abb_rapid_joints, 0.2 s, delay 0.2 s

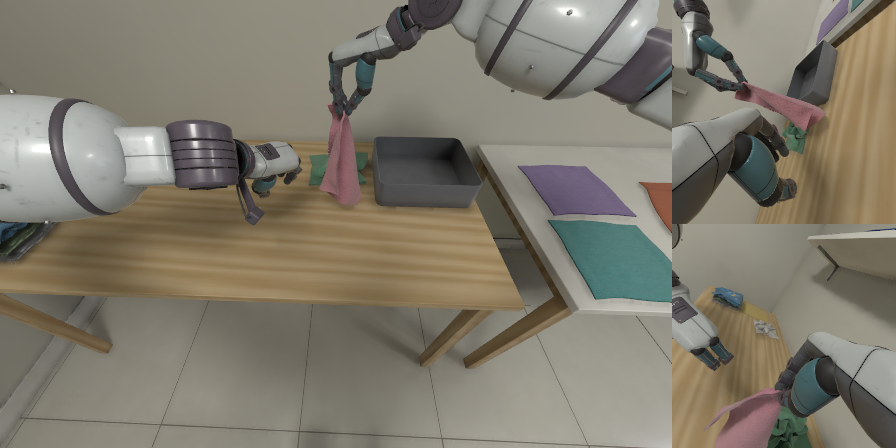R joints 118 41 -80 96 96 -53 -5, 792 -20 1139, 10 15 -98, 50 85 18, 0, tips 18 50 152, 30 64 155, 6 59 152. L joints 121 57 -102 132 34 -61 41, 675 141 1011, 43 25 -87, -71 69 -15, 40, tips 21 -28 153, 30 -88 154, 6 -88 154. Torso joints 443. Base. Head 0 49. Camera 212 0 1396, 66 0 -75, 0 -100 0
T_ROB_R: MoveAbsJ [117.6,41.1,-80.2,96.1,95.5,-52.9,-5.3], vmax, fine, tool0;
T_ROB_R: g_MoveTo 0.0;
T_ROB_R: Set_thumb [17.6,50.2,151.5];
T_ROB_R: Set_index [29.9,63.7,154.8];
T_ROB_R: Set_middle [6.4,59.3,152.0];
T_ROB_L: MoveAbsJ [120.7,56.9,-101.7,131.7,34.2,-60.9,40.9], vmax, fine, tool0;
T_ROB_L: g_MoveTo 40.0;
T_ROB_L: Set_thumb [21.4,-27.7,153.2];
T_ROB_L: Set_index [29.9,-87.7,154.1];
T_ROB_L: Set_middle [5.6,-88.5,154.1];
Set_torso [443.2];
Set_base [0.0,0.0,0.0];
Set_head [-0.1,48.7];

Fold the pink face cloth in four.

T_ROB_R: MoveAbsJ [117.5,40.0,-80.1,94.9,95.3,-52.9,-5.5], vmax, fine, tool0;
T_ROB_R: Set_thumb [24.2,74.5,141.4];
T_ROB_R: Set_index [28.7,44.6,146.2];
T_ROB_R: Set_middle [6.6,55.1,149.3];
T_ROB_L: MoveAbsJ [121.3,49.9,-102.2,132.3,30.9,-69.7,39.5], vmax, fine, tool0;
T_ROB_L: g_MoveTo 39.7;
T_ROB_L: Set_thumb [21.5,-27.7,153.1];
T_ROB_L: Set_index [29.9,-87.2,154.1];
Set_base [0.0,0.1,0.0];
